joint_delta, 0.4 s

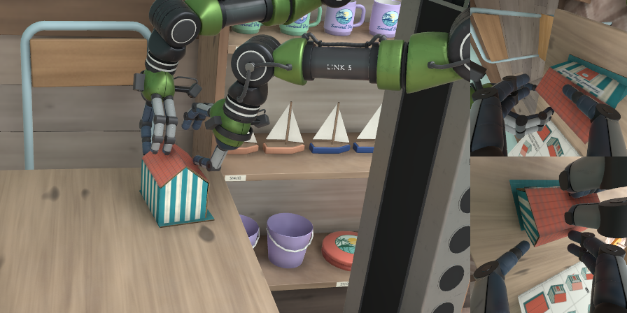R joints -7 -10 95 -15 -77 -77, 427 -150 861, 19 44 -88, -4 89 44, 60, tips 0 -39 145, 12 38 147, -12 37 146. L joints -43 -8 91 -1 -69 -40, 358 -113 875, 20 -74 -64, 5 66 -75, 51, tips 0 30 144, 12 -38 146, -12 -38 146. Torso joints 788. Base. Camera 802 922 1384, -41 -81 -43, -90 42 8

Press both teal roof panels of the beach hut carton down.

R507506506501490488543t500476500i500529499m500524500 L501494521506483496572t500560490i500479500m500479500 T499 B500500500
